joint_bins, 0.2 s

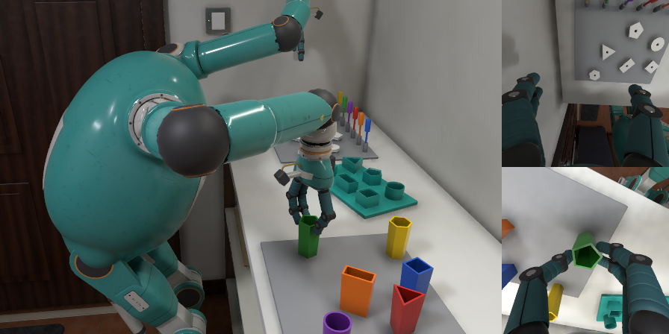R joints 94 113 -64 136 107 -81 -66, 340 -342 937, 0 1 -100, -40 92 0, 31, tips 0 -24 145, 12 24 147, -12 24 147. L joints 132 12 83 86 -105 -115 14, 475 417 1109, 0 0 -100, 0 -100 0, 126, tips 0 75 145, 12 -74 147, -12 -74 147. Torso joints 405. Base. Camera 113 -1094 1434, 13 89 -44, 99 -14 1

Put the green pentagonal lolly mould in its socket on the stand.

130 126 130 126 130 124 129 30 128 129 128 128 125 128 128 126 128 128 128 128 128 128 128 128 255 128 128 128 128 128 128 128 128 128 128 128 128 128
